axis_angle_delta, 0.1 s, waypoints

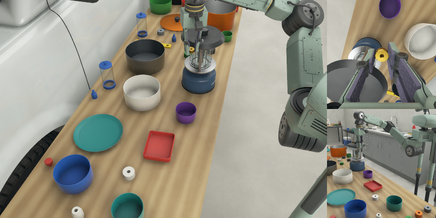R 696 -33 271, 0 0 -100, 56 83 0, 23. Base. Camera 108 636 847, 52 -47 -71, -67 -74 -1

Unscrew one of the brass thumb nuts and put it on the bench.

position: -1.0 6.3 -7.0; rotation: 0.01 0.00 -1.00 26.5; gripper: 1.6
base: 0.0 0.0 0.0
